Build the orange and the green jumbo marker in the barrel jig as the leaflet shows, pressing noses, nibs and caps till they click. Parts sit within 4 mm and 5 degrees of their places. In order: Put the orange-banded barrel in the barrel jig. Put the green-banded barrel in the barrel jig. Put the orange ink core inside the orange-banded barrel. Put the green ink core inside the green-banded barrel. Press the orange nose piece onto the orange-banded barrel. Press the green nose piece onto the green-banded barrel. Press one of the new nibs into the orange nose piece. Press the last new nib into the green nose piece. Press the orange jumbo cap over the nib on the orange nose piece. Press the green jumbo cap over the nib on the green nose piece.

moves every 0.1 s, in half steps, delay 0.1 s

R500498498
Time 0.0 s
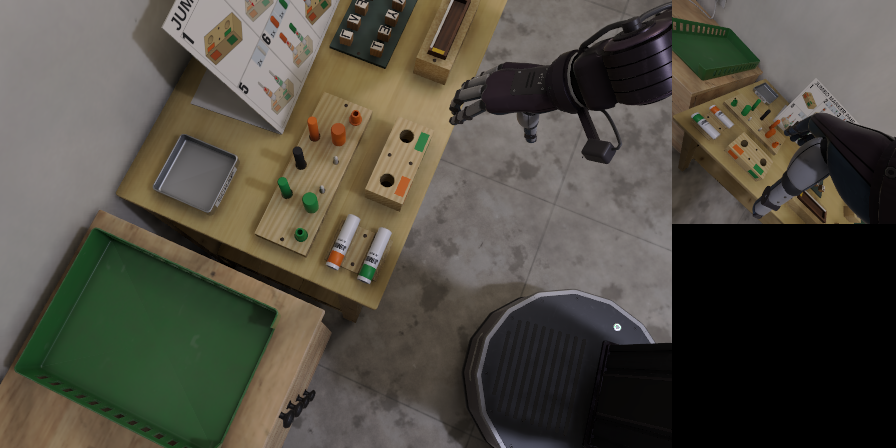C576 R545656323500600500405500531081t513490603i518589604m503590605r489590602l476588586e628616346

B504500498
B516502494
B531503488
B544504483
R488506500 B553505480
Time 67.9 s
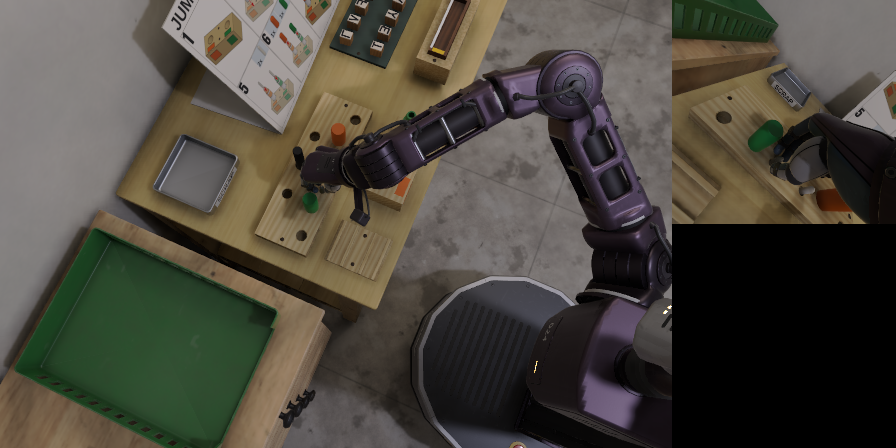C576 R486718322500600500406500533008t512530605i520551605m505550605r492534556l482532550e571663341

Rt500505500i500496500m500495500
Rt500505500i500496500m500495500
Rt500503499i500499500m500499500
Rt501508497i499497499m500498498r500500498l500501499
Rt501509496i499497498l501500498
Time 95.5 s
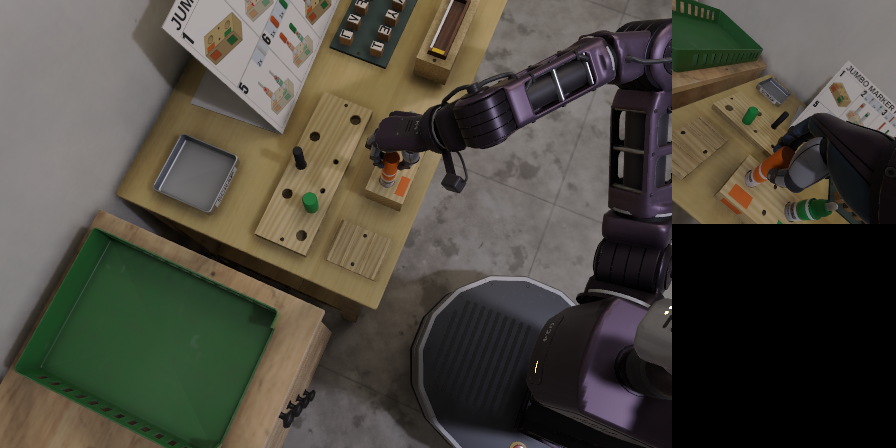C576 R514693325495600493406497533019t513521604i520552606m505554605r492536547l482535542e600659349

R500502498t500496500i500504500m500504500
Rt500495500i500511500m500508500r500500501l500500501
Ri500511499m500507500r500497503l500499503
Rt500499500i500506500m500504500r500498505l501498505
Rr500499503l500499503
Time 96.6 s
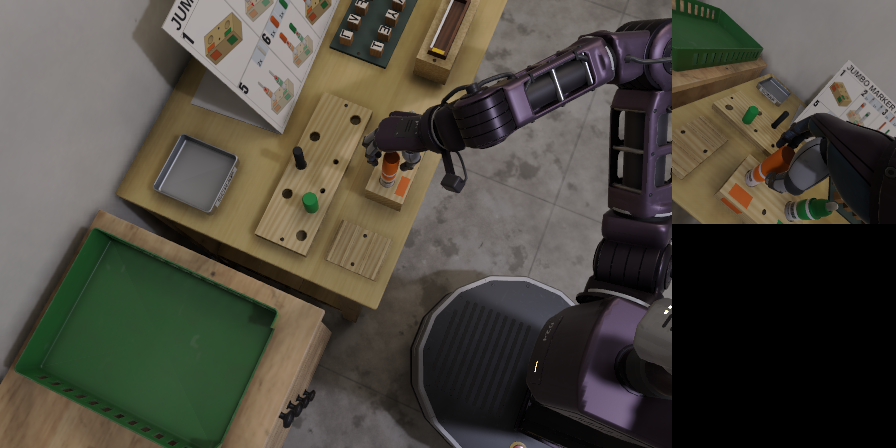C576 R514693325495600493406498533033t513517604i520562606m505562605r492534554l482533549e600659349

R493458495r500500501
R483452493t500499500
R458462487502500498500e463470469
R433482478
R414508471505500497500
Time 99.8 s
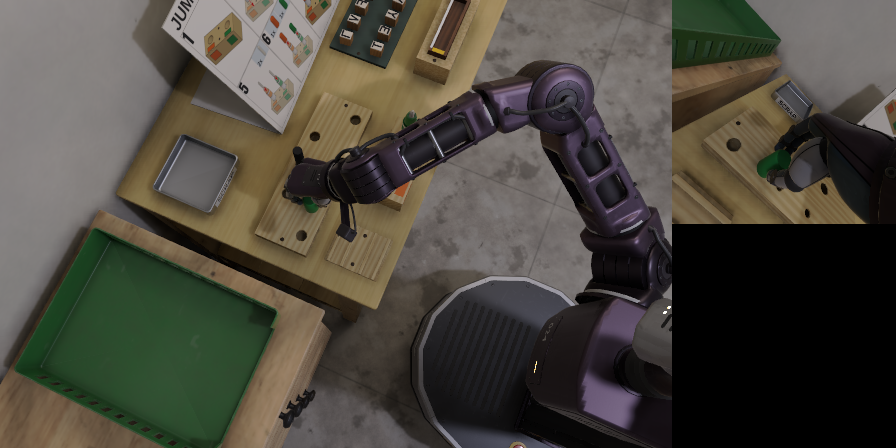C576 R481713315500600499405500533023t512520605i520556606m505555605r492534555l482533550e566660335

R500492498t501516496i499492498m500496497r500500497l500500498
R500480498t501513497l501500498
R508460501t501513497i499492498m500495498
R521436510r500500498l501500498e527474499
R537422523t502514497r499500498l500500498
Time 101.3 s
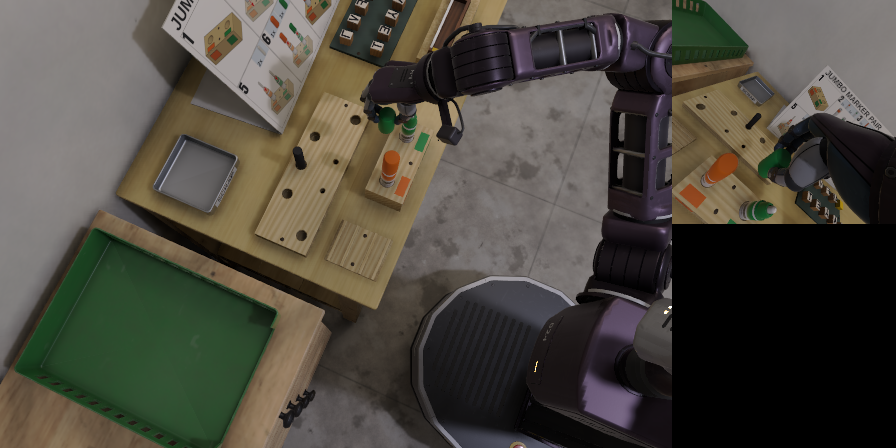C576 R515679339499600499406499533018t513523604i520554606m505554605r492535547l482534543e600657347

R534502524
R514508511
hold
hold
R500500498
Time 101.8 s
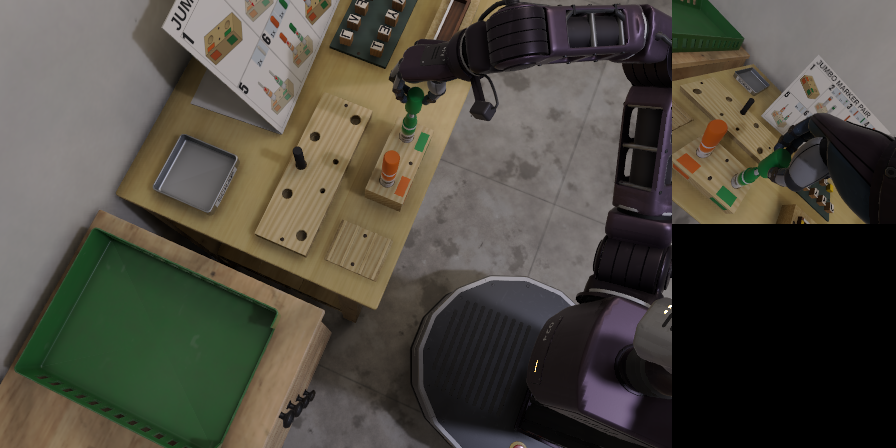C576 R523679345500600500406500533018t513523604i520554606m505554605r492535547l482534543e607661350

Re505496497
hold
Ri498489496r500501500l500501499
hold
hold
R500504498493500503500
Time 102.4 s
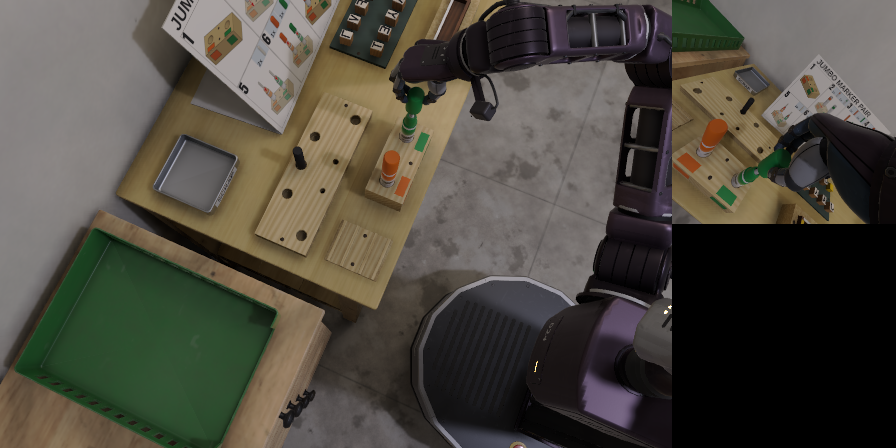C576 R524679345500600499406500533018t513523604i520554605m505554605r492536547l482535543e607660349

R502510498489500504500
R502520500489500504500
R502528500
R500534498
R500534498
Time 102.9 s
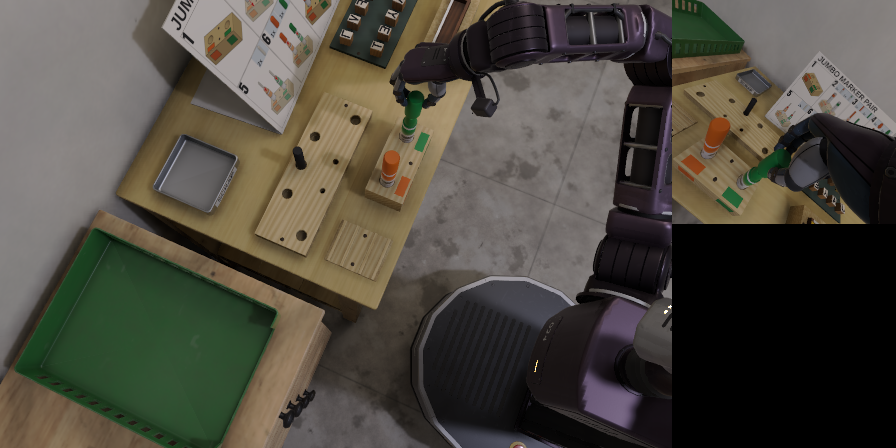C576 R524683346497600493406500533018t513523604i520554605m505554605r492536547l482535542e609663352

R500532498
R500528498
R498524498
R498520498
R500518498
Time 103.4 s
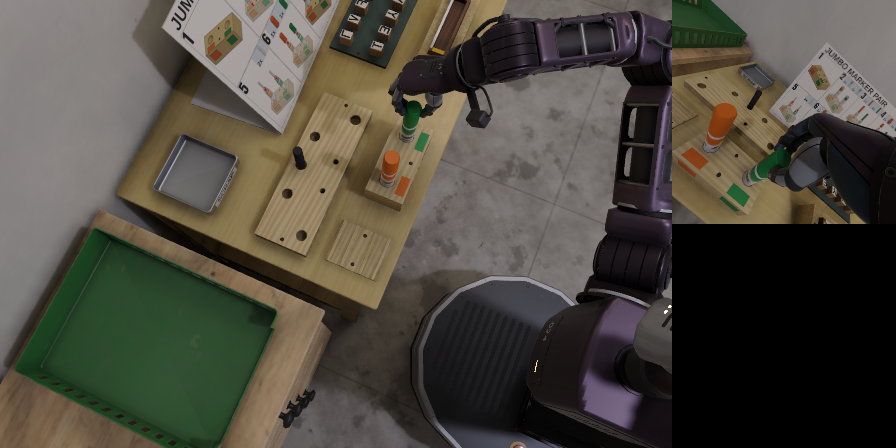C576 R524690345497600493406500533018t513523604i520554605m505554605r492536547l482535542e610667354

R500520498t501518494m500494498
hold
R498514500
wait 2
R500512500
R500516500
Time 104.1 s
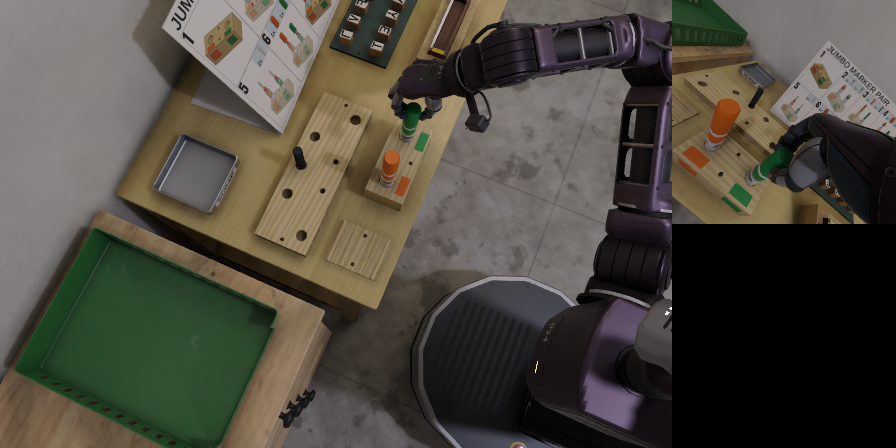C576 R524692345497600493406499533018t512523604i520553605m505554604r492536547l482535542e610669354

hold
hold
hold
Rt504517495
hold
R498512500
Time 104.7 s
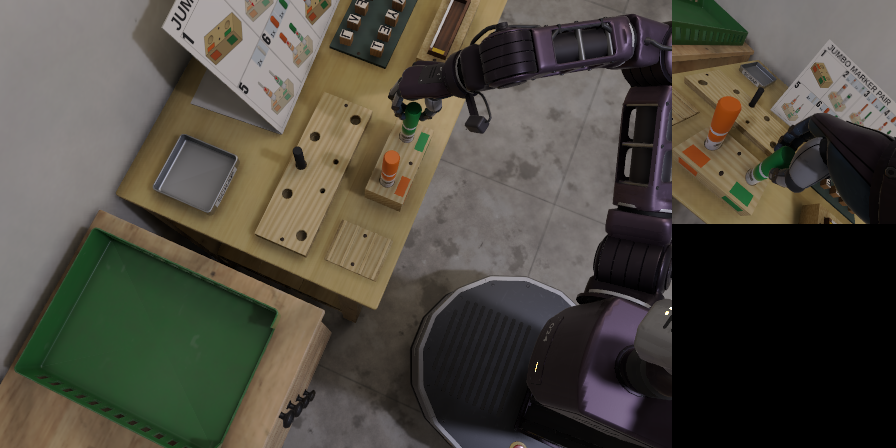C576 R524693345497600493406499533018t511523604i520553605m505554604r492536547l482535542e611669354

R498514500
R498516500
hold
hold
hold
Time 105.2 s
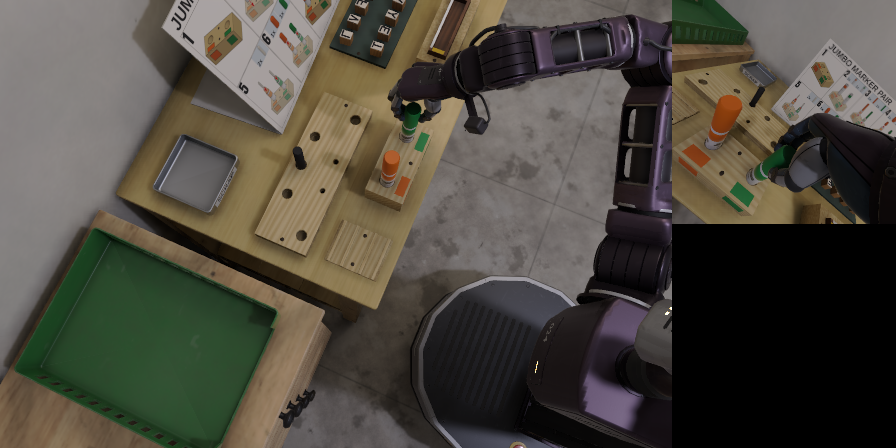C576 R524694345497600493406499533018t512523604i520553605m505554604r492536547l482535542e611669355

R500506500
R500502500t502513497i498493498m500495499e503494496
R500500500t501505499i499497499m500498499
Rt500499500i500501500m500501500
Rt500497500i500503500m500503500
R498500498t500495500i500505500m500505500
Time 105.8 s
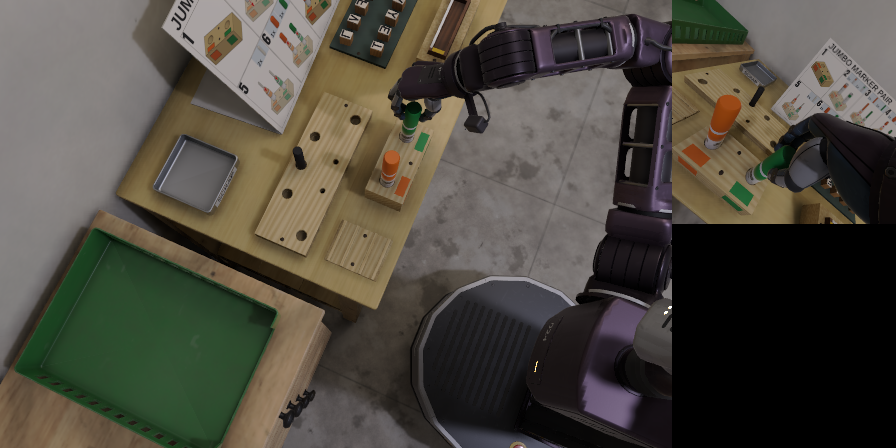C576 R524694345497600493406500533020t512522604i520554605m505555605r492536547l482535542e611668354

R498500498t500495500i500507500m500507500r500498502l500499503
Rt500497500m500505500r500499503l501497503
Rr500498506l500499504
Rl501498503
Rr500499502
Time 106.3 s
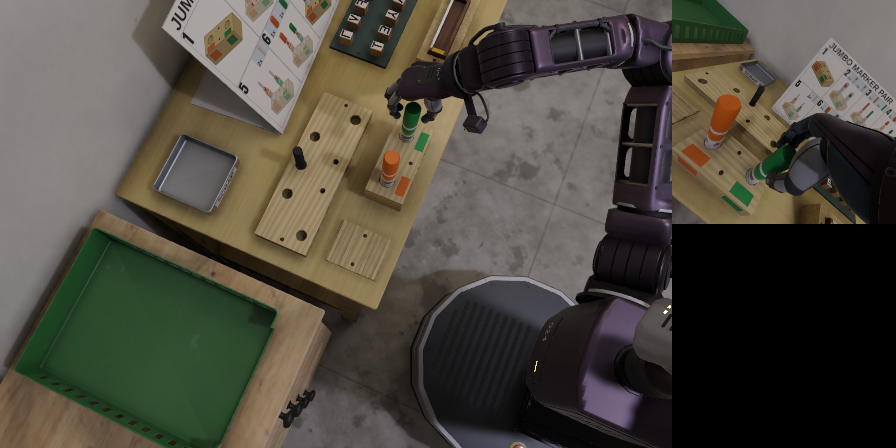C576 R524694345497600493406500533032t512517604i520561605m505562605r492535550l482533545e611668354

Rr500500502l501499502
hold
R500494498t501492500i500508500m501508500
R500484498r500500502l500500501
R501468496l500500501
R505450495t500497500l500500501
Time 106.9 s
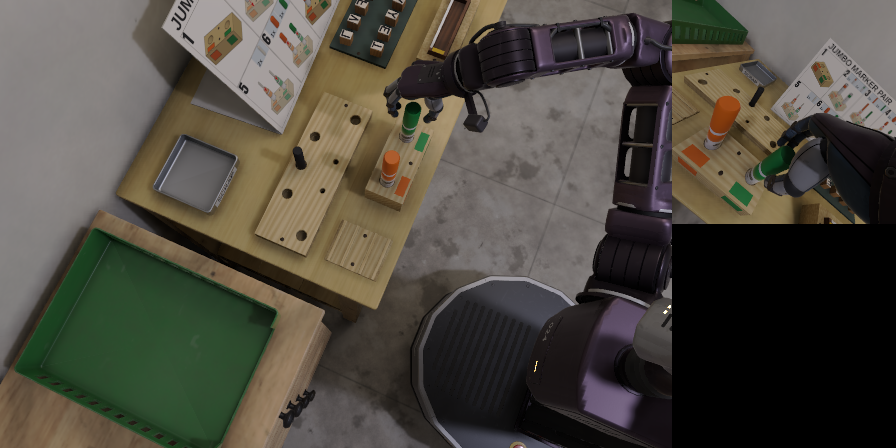C576 R524693346497600493406500533043t513512604i520567605m505567605r492534554l483532548e611668354

R518440491
R538440482
R551446474l500500501e532486491
R560454472e543482487
R551466474e544480483
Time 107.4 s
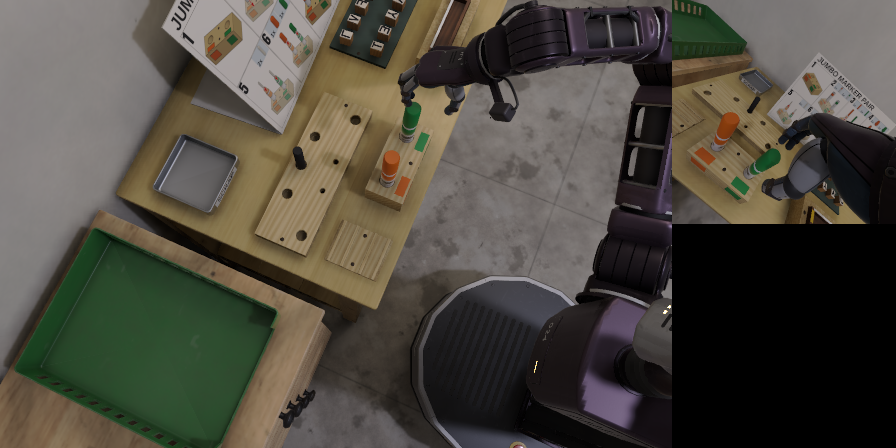C576 R530679343497600493406499533048t513509604i520569605m506570605r492534556l482532550e613664352

R536480482e533486485
R520488489e520490489
hold
hold
hold
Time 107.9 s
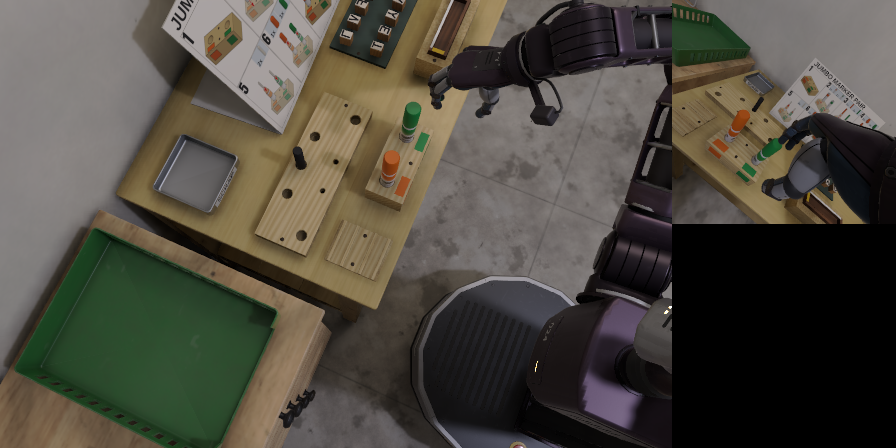C576 R539674339497600493406499533048t513509604i520569605m506570605r492534556l482532550e621660348

hold
hold
hold
hold
hold
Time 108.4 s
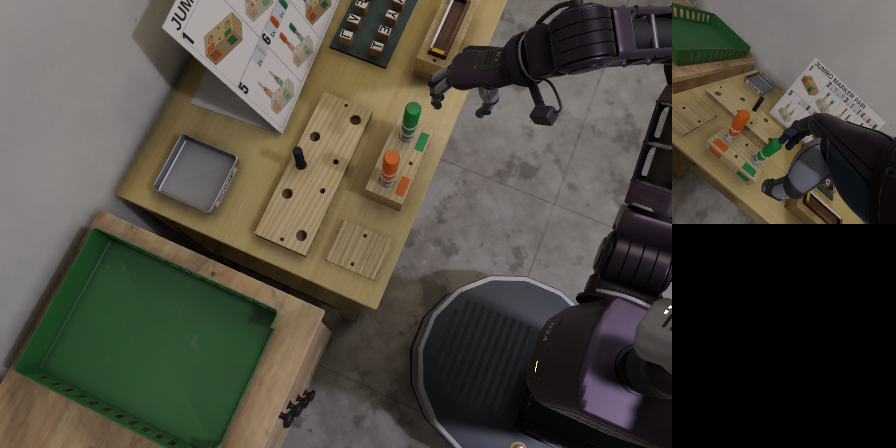C576 R539674339497600493406500533048t513509604i520569605m506570605r492534556l482532550e621660348

hold
R498500498
hold
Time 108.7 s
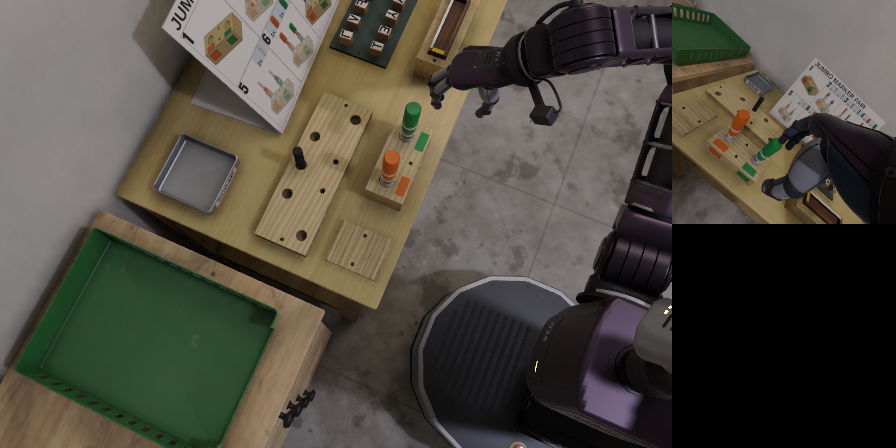C576 R539674339497600493406500533048t513509604i520569605m506570605r492534556l482532550e621660348

R498500498
hold
hold
hold
hold
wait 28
done
